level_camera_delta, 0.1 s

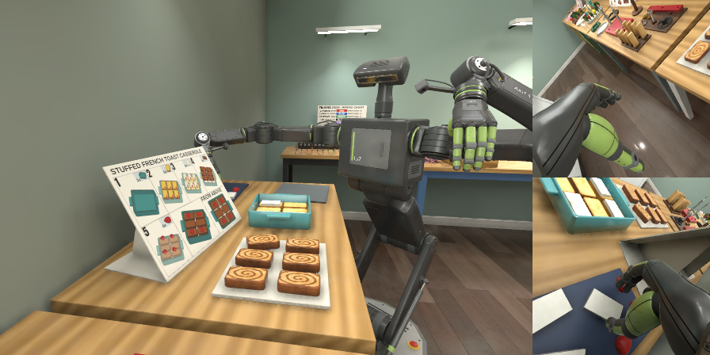R -218 319 1141, 1 100 0, 44 0 -90, 49, tips 15 15 125, 24 79 125, 6 79 126, -10 40 66, -21 39 60. L 426 107 622, -1 100 -1, 45 1 89, 96, tips 15 12 123, 21 -106 124, 4 -106 125, -13 -107 122, -28 -104 102. Base. Camera 1247, 0 23 97, 100 0 0

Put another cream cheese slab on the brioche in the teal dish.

R500500500500500500499t500500500i500500500m500500500r500500499l501500499 L500500500 B500500500
